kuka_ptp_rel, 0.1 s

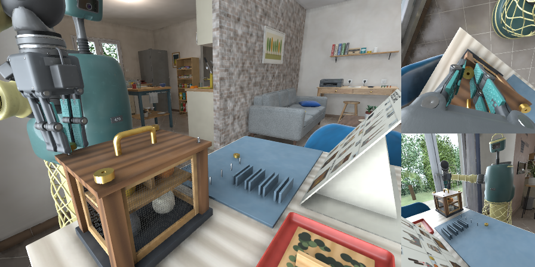R joints 112 73 89 120 -75 -103 -140, 580 -382 221, 1 -1 -100, -15 99 -1, 21. Torso joints 490. Base. Camera 970 -546 328, -49 82 -29, 86 50 -3

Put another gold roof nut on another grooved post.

PTP_REL {A1 0.61, A2 -0.04, A3 -0.80, A4 -0.01, A5 0.02, A6 0.15, A7 8.45}
GRIP(11.9)
